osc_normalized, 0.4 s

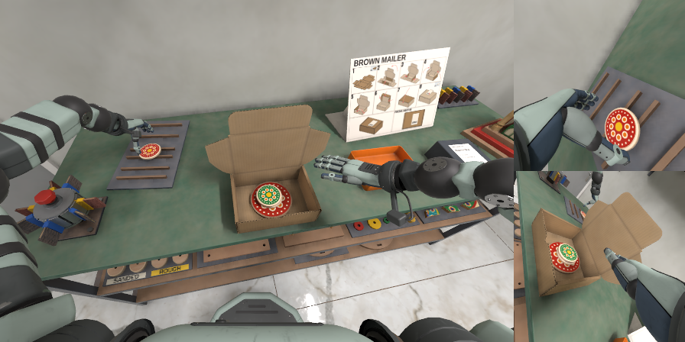R 408 -213 945, 12 13 -98, 70 69 18, 24, tips 47 87 62, 22 120 82, 3 128 86, -15 122 82. L 647 399 881, 2 0 -100, -100 5 -2, 81, tips 13 14 101, 18 -93 102, 3 -93 103, -10 -94 101. Base. Head 0 52. Camera 129 0 1376, 61 0 -79, 0 -100 0

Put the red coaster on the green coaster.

[-0.002, 0.000, 0.001, 0.000, 0.000, 0.000, 0.40, 0.000, 0.000, 0.000, 0.000, 0.000, 0.000, 0.000, 0.000, 0.000, 0.000, 0.000, 0.000, 0.011, -0.001, -0.155, 0.000, 0.001, 0.013, -1.00, 0.000, 0.000, 0.000, 0.000, 0.000, 0.000, 0.000, 0.000, 0.000, 0.000, 0.000, 0.000, 0.000, 0.000, 0.000, 0.000, 0.000]
